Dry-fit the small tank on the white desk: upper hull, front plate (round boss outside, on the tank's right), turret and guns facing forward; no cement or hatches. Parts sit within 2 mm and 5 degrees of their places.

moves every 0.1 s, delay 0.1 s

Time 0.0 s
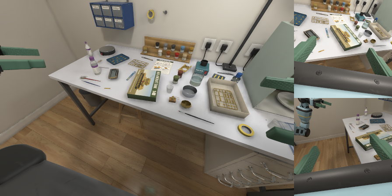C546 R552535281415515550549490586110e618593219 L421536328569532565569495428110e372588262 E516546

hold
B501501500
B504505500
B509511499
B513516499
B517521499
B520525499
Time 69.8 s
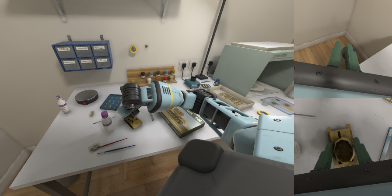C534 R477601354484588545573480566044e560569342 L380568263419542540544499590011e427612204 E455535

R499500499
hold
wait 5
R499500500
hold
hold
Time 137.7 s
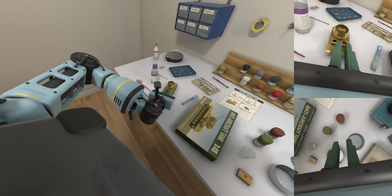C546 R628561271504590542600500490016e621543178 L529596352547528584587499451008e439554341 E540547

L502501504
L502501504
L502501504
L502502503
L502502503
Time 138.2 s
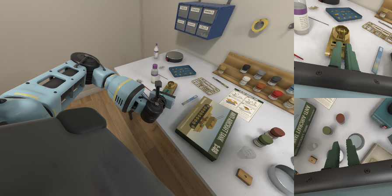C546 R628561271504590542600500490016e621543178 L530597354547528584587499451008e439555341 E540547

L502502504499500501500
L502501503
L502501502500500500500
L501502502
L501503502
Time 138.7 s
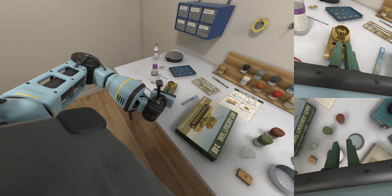C546 R628561271504590542600500490016e621543178 L531598356547529583587500451008e440555341 E540547

L500503501
hold
L500501500
hold
L500501500
L500501500
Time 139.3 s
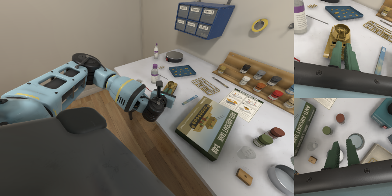C546 R628561271504590542600500490016e621543178 L532599356547529583587500451008e440555341 E540547

L500501500
L500501500
L500501500
L500501500
L500501500
L500500500
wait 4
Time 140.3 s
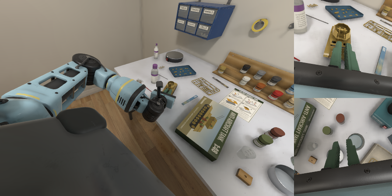C546 R628561271504590542600500490016e621543178 L532600356547529583587500451008e440556341 E540547

hold
hold
L500499501
L501499502
hold
L501500501
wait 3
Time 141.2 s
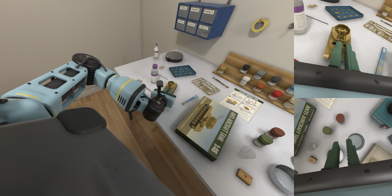C546 R628561271504590542600500490016e621543178 L532599357547529583587500451008e440555341 E540547

hold
L500500501500500500503
hold
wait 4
L500500499
hold
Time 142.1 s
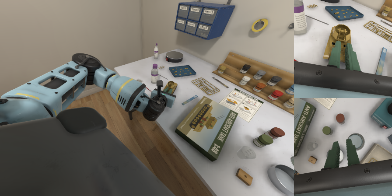C546 R628561271504590542600500490016e621543178 L532599357547529583587500451011e440555341 E540547

hold
L500500499
hold
L499499498
L497498495
L495496492
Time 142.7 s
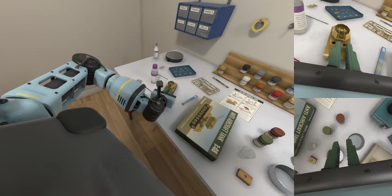C546 R628561271504590542600500490016e621543178 L532599356547529583587500451011e440555341 E540547

L493491489
L492485486
L493484486
L494486489
L497492494
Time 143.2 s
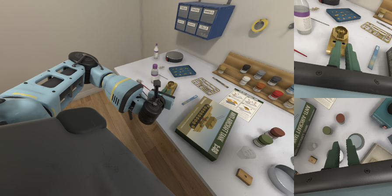C546 R628561271504590542600500490016e621543178 L528593350547529583587500451011e438554341 E540547

hold
hold
hold
L498494497500500500540
L496488494500500500540
L496485493500500500540
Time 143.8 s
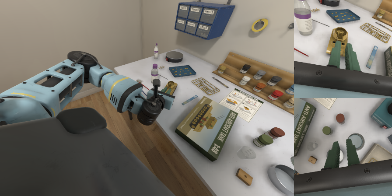C546 R628561271504590542600500490016e621543178 L527591348547529583587500451015e438553342 E540547

L497484493500500500540
L497487494500500500531
L497490495e500492501
L498494497
hold
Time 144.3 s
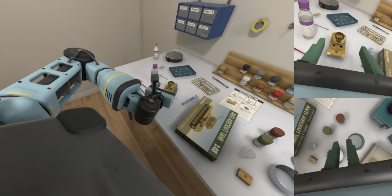C546 R628561271504590542600500490016e621543178 L525583345547529583587500451075e437549342 E540547

hold
hold
hold
hold
hold
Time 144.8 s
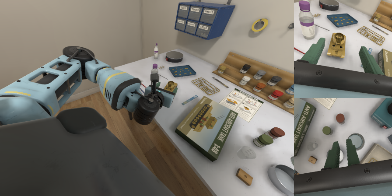C546 R628561271504590542600500490016e621543178 L525583345547529583587500451075e437549342 E540547

hold
hold
hold
hold
hold
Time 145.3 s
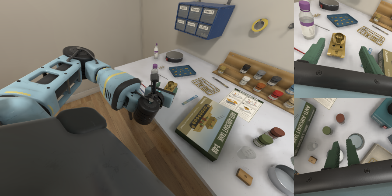C546 R628561271504590542600500490016e621543178 L525583345547529583587500451075e437549342 E540547

done
